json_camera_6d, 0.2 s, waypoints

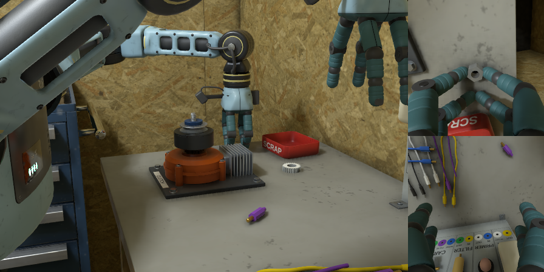R 203 -64 592, 2 97 26, -11 -25 96, 112, tips 19 -66 131, 19 66 131, -19 66 131, -19 -66 131. L 74 20 1068, 2 97 25, -10 -25 96, 16, tips 18 15 131, 19 -17 131, -19 -7 128, -19 6 128. Base. Camera 313, -2 -97 -26
{"right": {"position": [0.203, -0.064, 0.592], "rotation": [-0.994, 0.044, -0.103, -0.111, -0.254, 0.961], "gripper": 0.112, "thumb": [0.019, -0.066, 0.131], "index": [0.019, 0.066, 0.131], "middle": [-0.019, 0.066, 0.131], "ring": [-0.019, -0.066, 0.131]}, "left": {"position": [0.074, 0.020, 1.068], "rotation": [-0.995, 0.044, -0.094, -0.102, -0.250, 0.963], "gripper": 0.016, "thumb": [0.018, 0.015, 0.131], "index": [0.019, -0.017, 0.131], "middle": [-0.019, -0.007, 0.128], "ring": [-0.019, 0.006, 0.128]}, "base": [0.000, 0.000, 0.000]}

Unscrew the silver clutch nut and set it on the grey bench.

{"right": {"position": [0.203, -0.064, 0.592], "rotation": [-0.994, 0.045, -0.102, -0.111, -0.255, 0.961], "gripper": 0.112, "thumb": [0.019, -0.066, 0.131], "index": [0.019, 0.066, 0.131], "middle": [-0.019, 0.066, 0.131], "ring": [-0.019, -0.066, 0.131]}, "left": {"position": [0.074, 0.019, 1.068], "rotation": [-0.994, 0.045, -0.101, -0.109, -0.249, 0.962], "gripper": 0.024, "thumb": [0.018, 0.020, 0.131], "index": [0.019, -0.022, 0.131], "middle": [-0.019, -0.012, 0.128], "ring": [-0.019, 0.012, 0.128]}, "base": [0.000, 0.000, 0.000]}
